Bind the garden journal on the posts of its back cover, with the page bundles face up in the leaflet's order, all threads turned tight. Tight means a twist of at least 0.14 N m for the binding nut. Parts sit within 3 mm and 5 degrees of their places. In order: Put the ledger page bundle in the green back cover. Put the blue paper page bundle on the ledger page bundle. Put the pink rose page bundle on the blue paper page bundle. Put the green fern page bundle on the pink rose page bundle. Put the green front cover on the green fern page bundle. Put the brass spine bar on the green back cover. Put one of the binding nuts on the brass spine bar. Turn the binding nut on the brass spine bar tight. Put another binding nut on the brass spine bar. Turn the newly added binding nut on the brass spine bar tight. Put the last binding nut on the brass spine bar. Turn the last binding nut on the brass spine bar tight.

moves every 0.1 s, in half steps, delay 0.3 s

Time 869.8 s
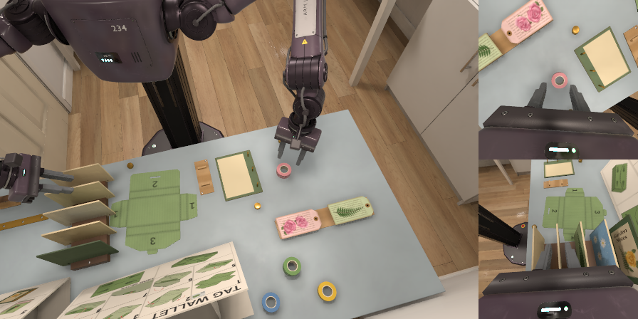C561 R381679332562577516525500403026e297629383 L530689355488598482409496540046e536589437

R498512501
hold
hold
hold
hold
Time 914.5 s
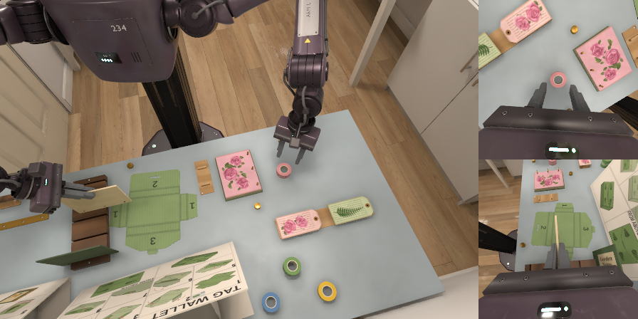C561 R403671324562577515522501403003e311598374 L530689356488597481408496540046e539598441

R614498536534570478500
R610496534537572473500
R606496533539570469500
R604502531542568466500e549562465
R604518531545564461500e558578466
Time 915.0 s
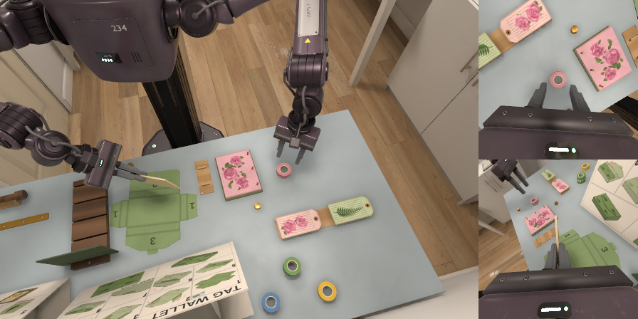C561 R439670335576565494468529410003e316610367 L530689356488597481408496540046e539598441

R603534532544560456500e567600471
R599548531544554456500
R593558530541546456500
R583562528535538461500
R571560526528530468500
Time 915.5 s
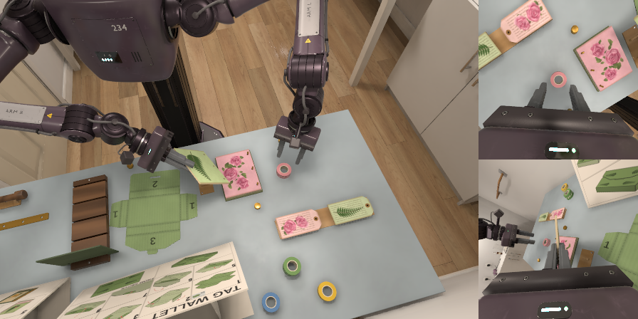C561 R468676343585542469448575460003e333634359 L530689356488598482408496540046e539599441

R546552519516518478500
R519542510506508489500e532532512
R503524503
hold
hold
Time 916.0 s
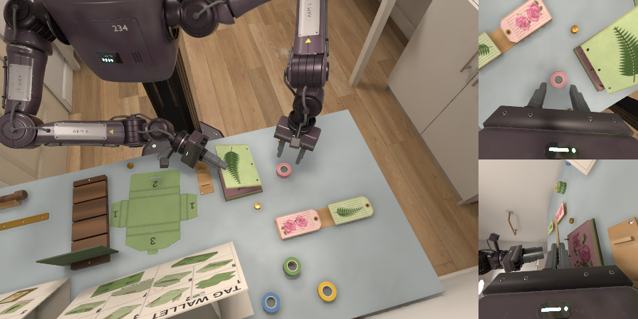C561 R485690348585529457463592489003e349656363 L530689356488597481408496540046e539598441

hold
R498498501500502500500
hold
hold
hold
hold
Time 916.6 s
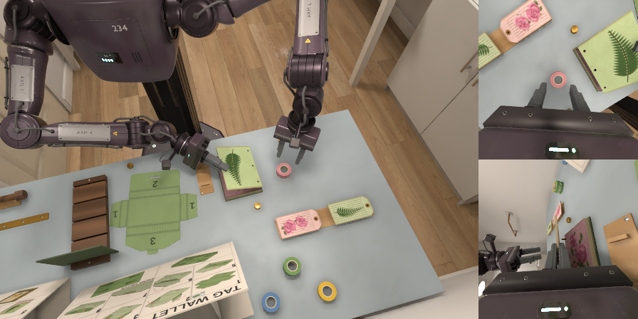C561 R485692348585529456464593490003e350658363 L530689356488597481408496540046e539598441

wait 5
R498504504
R498510507500498500500
R498514507
R497512503
hold
hold
hold
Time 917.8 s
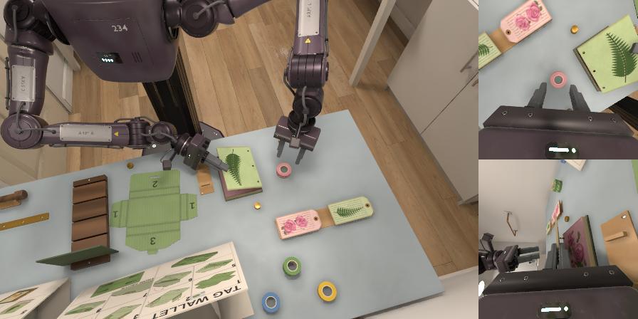C561 R485695349585529457463593490003e350659364 L530689356488597481408496540046e539598441

R498500501500500500540
R498500501500500500540
R500500503500500500540
R500500503500500500540
R497498503500500500540
R497498503500500500533
hold
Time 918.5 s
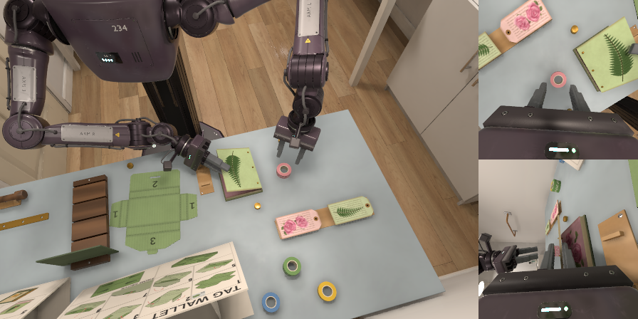C561 R485695349585529457464593490029e351659364 L530689356488597481408496540046e539598441

hold
hold
hold
hold
hold
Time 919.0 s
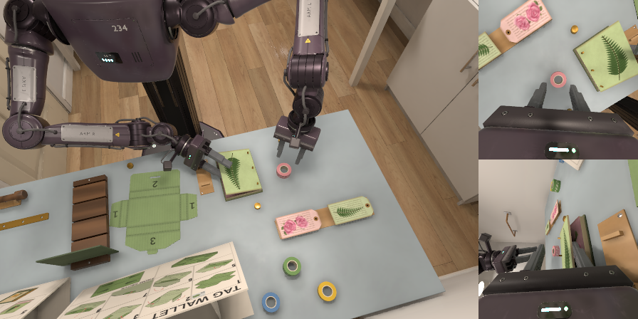C561 R485695349585529457464593490061e351659364 L530689356488597481408496540046e539598441

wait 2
R476498497
R457494490498498501464
R457484490495496507500
R462470490489490515500
R454452484478476530500
R441440475469464543500e448378471
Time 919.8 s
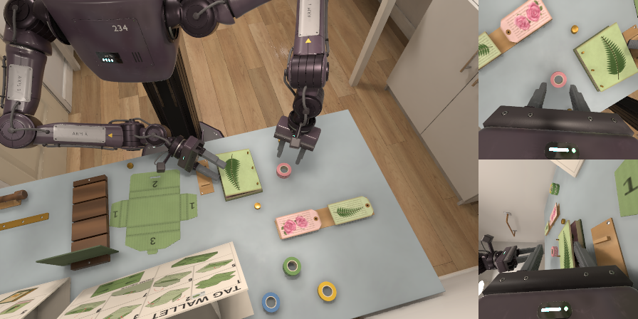C561 R478694347585530457462592488061e344656363 L530689356488597481408496540046e539598441

R423448464466454549500e447368482
R412464457464448550500e452376497
R405476453463442546500e461392507
R404482448463438543500e469406514
R403484447466434537500e483418514
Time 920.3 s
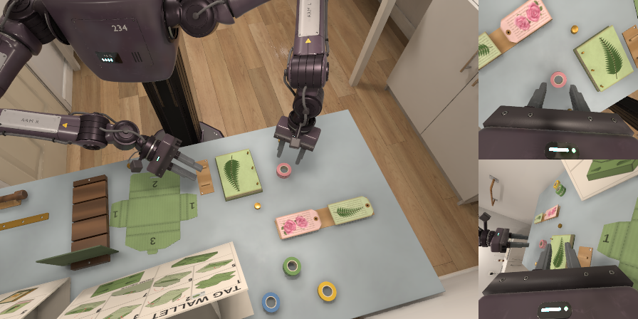C561 R460681339581553475443563447026e330627359 L530689356488597481408496540046e539598440

R403486444468430533500e502424511
R402484440471428528500
R400482434472426522500
R398480429476428515500
R401476427481436509500
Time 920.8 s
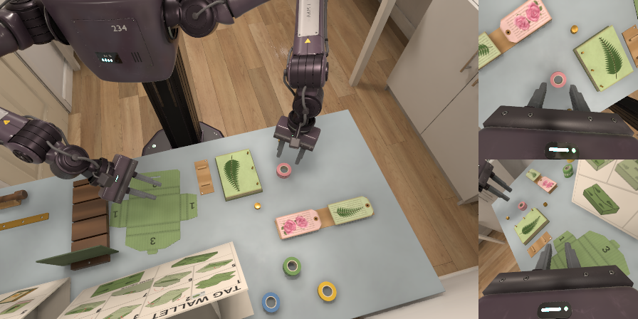C561 R434677323567574502477523405026e325604363 L530689356488597481408496540046e539598441

R404476424489456502500
R406476420495478497500
R409482420498492494500
R414488426499498493500
R432498443500500494500
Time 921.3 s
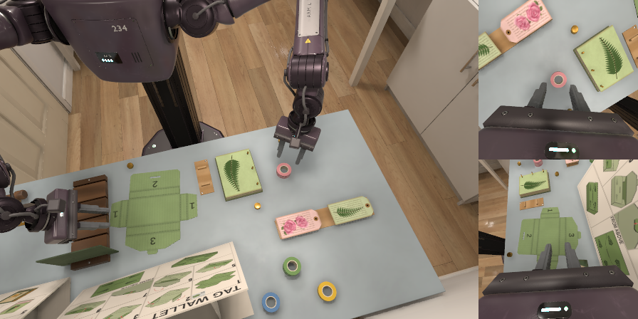C561 R407671302557580520523508403026e334595362 L530689356488597481408496540046e539598441

R453506461500500494500
R477506483
R493502498
hold
hold
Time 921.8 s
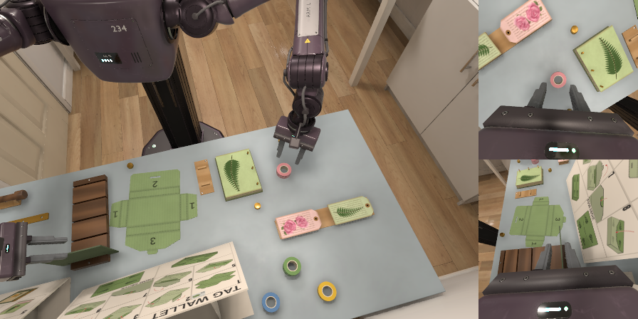C561 R392671288561576521525507403026e338600359 L530689356488597481408496540046e539598441

R497498503
hold
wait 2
R498516501
R498536501
R497544503
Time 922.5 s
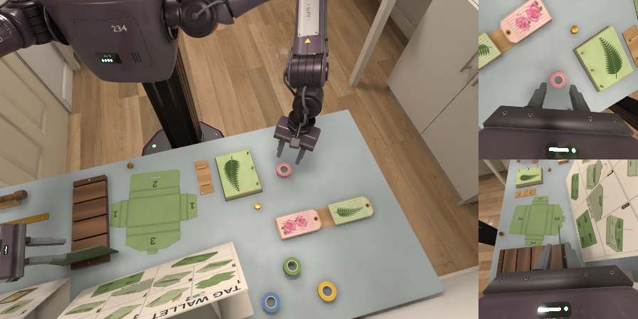C561 R392671288561577521525507403026e339601359 L530689356488597481408496540046e539598441

R496540501
R497532503
R498522504498500501474
hold
hold
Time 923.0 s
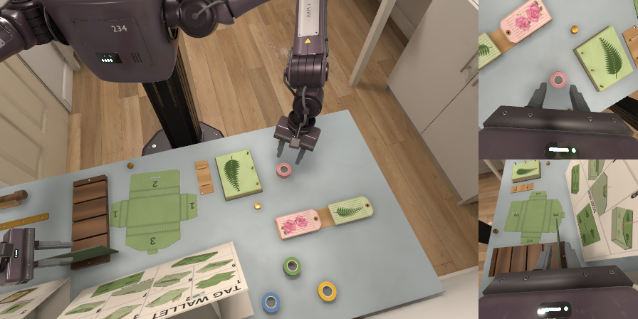C561 R391680287561576521525507403026e339606358 L530689356488597481408496540046e539598441

hold
hold
R498500501
hold
hold
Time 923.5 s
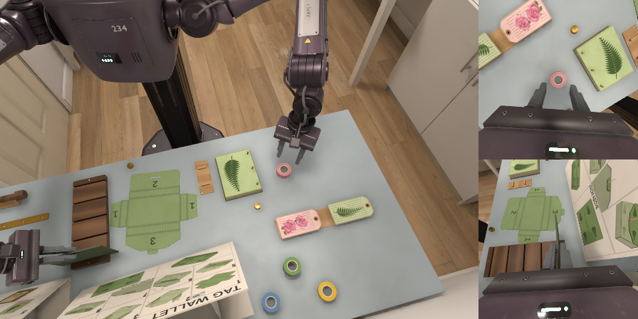C561 R391683287560577521525507403003e339607357 L530689356488597481408496540046e539598441

R497476503
R501454504
R519452518
R543468537
R569470554
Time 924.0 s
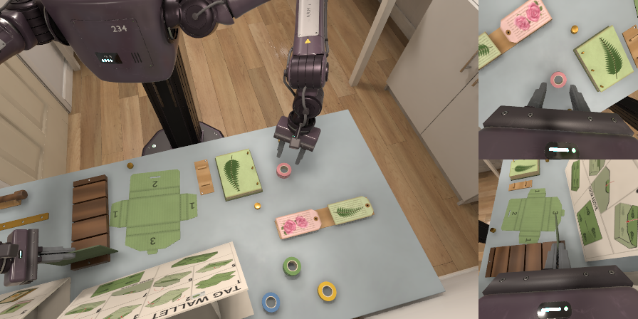C561 R392678287560577521524507403002e339604358 L530689356488598482408496540046e539598441

R588470567502502499500
R599476573503510497500
R601484573507522496500
R603490572515540492500
R604496571524558487500
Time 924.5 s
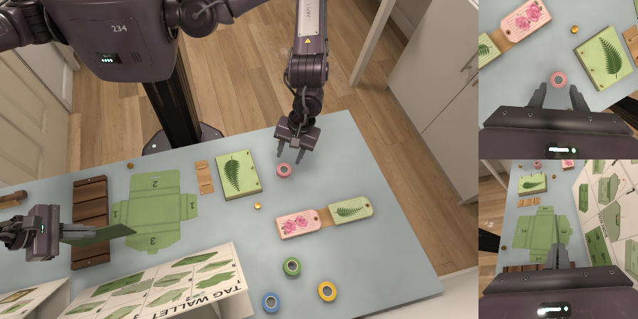C561 R412671302561577519521508403002e334597362 L530689356488597481408496540046e539598441

R605498568530568482500
R603498566536572477500
R602498565539572471500
R599502565540570467500
R596514565542566463500e531578484
